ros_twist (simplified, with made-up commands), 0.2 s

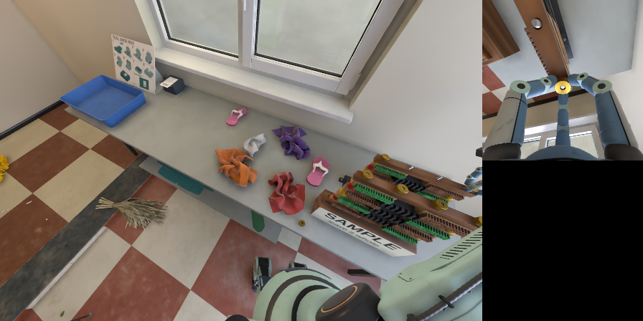R 382 -531 248, 0 0 -100, 34 -94 0, 21, tips 0 -18 146, 17 8 146, -15 10 146. Base. Camera 42 220 774, 54 8 -84, 14 -99 0

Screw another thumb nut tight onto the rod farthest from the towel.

twist: {linear: {x: -0.001, y: 0.000, z: 0.000}, angular: {x: -0.01, y: 0.02, z: -2.24}}
gripper: {position: 0.006}
thumb: {thumb_x: 0.000, thumb_y: 0.000, thumb_z: 0.000}
index: {index_x: 0.000, index_y: 0.000, index_z: 0.000}
middle: {middle_x: 0.000, middle_y: -0.005, middle_z: -0.005}
cmd_vel: {linear: {x: 0.000, y: 0.000}, angular: {z: 0.00}}
